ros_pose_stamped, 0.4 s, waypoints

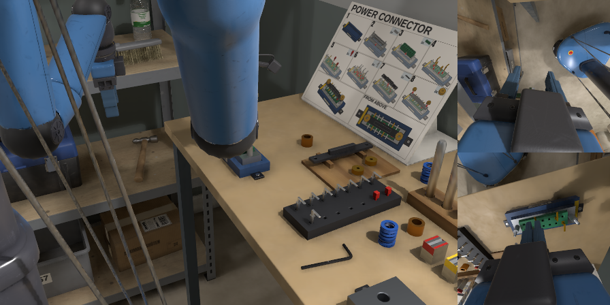R 457 112 89, 0 1 -100, 41 91 1, 6. L 324 383 105, 9 6 -99, -56 -82 -10, 54. Base. Camera -201 -511 545, 62 60 -50, 69 -72 -2
right_pose: {position: {x: 0.4567, y: 0.1121, z: 0.0891}, orientation: {x: -0.208, y: -0.978, z: -0.006, w: 0.002}}
right_gripper: {position: 0.0056}
left_pose: {position: {x: 0.3236, y: 0.3831, z: 0.1051}, orientation: {x: -0.954, y: 0.296, z: -0.034, w: 0.042}}
left_gripper: {position: 0.0537}
base: {forward: 0.0000, left: 0.0000, turn_left: 0.000}

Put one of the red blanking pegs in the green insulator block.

right_pose: {position: {x: 0.4728, y: 0.0097, z: 0.1033}, orientation: {x: -0.436, y: -0.900, z: -0.004, w: -0.001}}
right_gripper: {position: 0.0166}
left_pose: {position: {x: 0.3237, y: 0.3829, z: 0.1053}, orientation: {x: -0.954, y: 0.296, z: -0.034, w: 0.043}}
base: {forward: -0.0002, left: 0.0000, turn_left: 0.000}
